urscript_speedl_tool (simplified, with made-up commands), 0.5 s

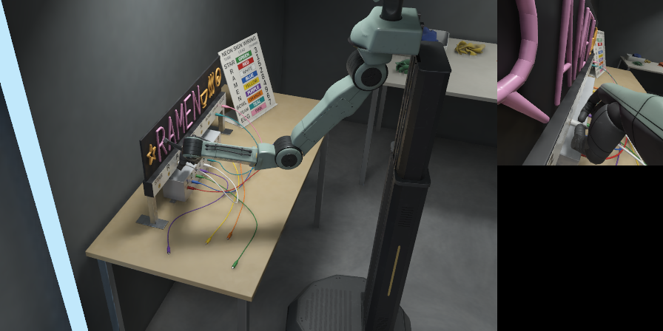R -259 1296 1795, -41 89 20, 38 -3 92, 0, tips 22 42 129, 25 67 131, 8 53 76, -14 50 68. Base. Camera 2305, 0 59 81, 100 0 0

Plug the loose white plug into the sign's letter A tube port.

speedl(in_tool([0.007, -0.001, 0.004, 0.00, 0.00, 0.00]), a=5)
rq_move(255)
set_thumb([0.001, 0.008, -0.005])
set_index([0.001, -0.007, -0.005])
set_middle([0.000, 0.000, 0.002])
set_ring([0.000, -0.001, 0.002])
set_base([0.000, 0.000, 0.000])
